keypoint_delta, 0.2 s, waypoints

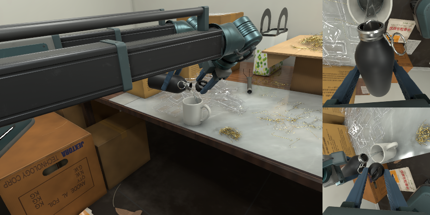R 114 249 677, -30 71 64, 18 70 -70, 37. L 6 286 817, -44 86 25, -49 0 -87, 68. Camera 441, -4 43 90, 100 9 0

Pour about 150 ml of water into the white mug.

R500500500502508492498493508 L502499499503497512492497492
